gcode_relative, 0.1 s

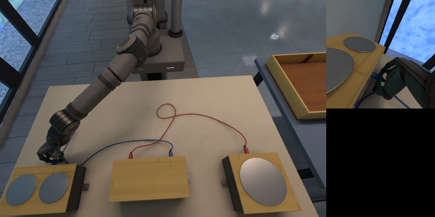R 622 -359 38, 42 -3 -91, -7 -100 0, 4, tips 14 27 91, 16 49 93, 6 38 53. Base. Camera 752 54 610, -51 1 -86, 5 100 -2

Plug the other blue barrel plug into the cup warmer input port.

G91 G1 X-0.9 Y0.0 Z0.6 A0.0 B0.0 C0.0 S7.0
M100 (index) -0.7 1.3 -0.4
